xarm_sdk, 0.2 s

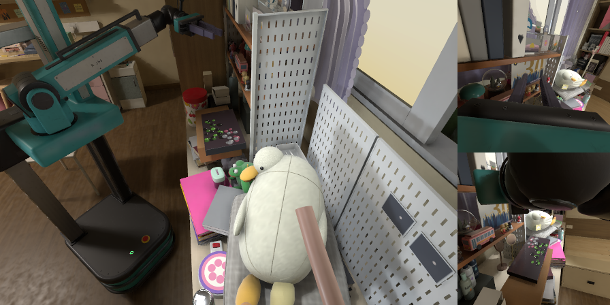R 415 563 1283, 99 -5 -14, -5 -100 0, 34. Camera 1063 -222 1565, -46 59 -66, 81 59 -4
arm.set_servo_cartesian([414.8, 562.7, 1282.8, 178.5, -82.0, -1.3])
arm.set_gripper_position(226)

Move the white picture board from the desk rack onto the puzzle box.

arm.set_servo_cartesian([428.1, 574.4, 1277.3, 172.6, -83.9, 3.1])
